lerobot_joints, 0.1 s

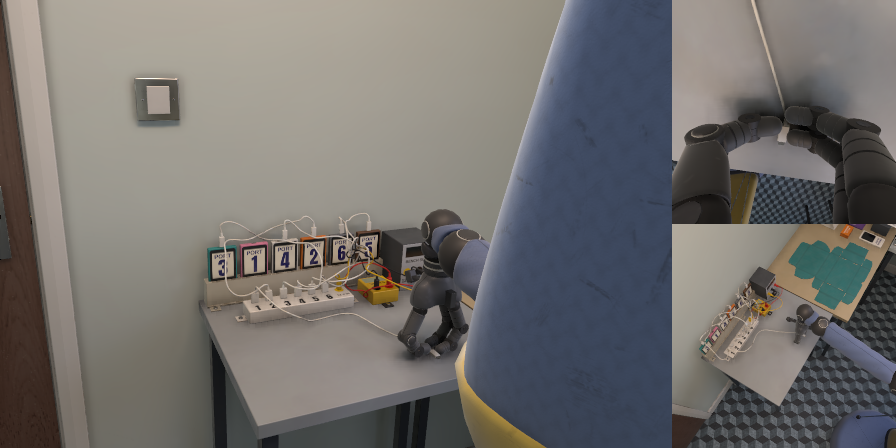R joints 6 4 25 93 5 -100 73, 631 -512 0, 0 0 -100, -22 -98 0, 4, tips 0 -14 156, 15 10 158, -15 14 158. Torso joints 936. Base. Camera 47 349 602, 67 -67 -31, -70 -72 4
{"j1.pos": 6.2, "j2.pos": 3.6, "j3.pos": 24.9, "j4.pos": 93.4, "j5.pos": 4.6, "j6.pos": -100.4, "j7.pos": 73.0, "grip.pos": 2, "thumb_x.pos": 0.0, "thumb_y.pos": -13.7, "thumb_z.pos": 156.4, "index_x.pos": 15.2, "index_y.pos": 10.4, "index_z.pos": 157.6, "middle_x.pos": -15.2, "middle_y.pos": 14.4, "middle_z.pos": 157.8, "t1.pos": 936.2, "forward.pos": 0.0, "left.pos": 0.0, "turn_left.pos": 0.0}

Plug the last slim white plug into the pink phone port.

{"j1.pos": 6.1, "j2.pos": 3.4, "j3.pos": 25.1, "j4.pos": 92.9, "j5.pos": 4.6, "j6.pos": -99.7, "j7.pos": 72.8, "grip.pos": 0, "thumb_x.pos": 0.0, "thumb_y.pos": -8.7, "thumb_z.pos": 153.6, "index_x.pos": 15.2, "index_y.pos": 7.8, "index_z.pos": 156.3, "middle_x.pos": -15.2, "middle_y.pos": 7.4, "middle_z.pos": 156.6, "t1.pos": 935.6, "forward.pos": 0.0, "left.pos": 0.0, "turn_left.pos": 0.0}
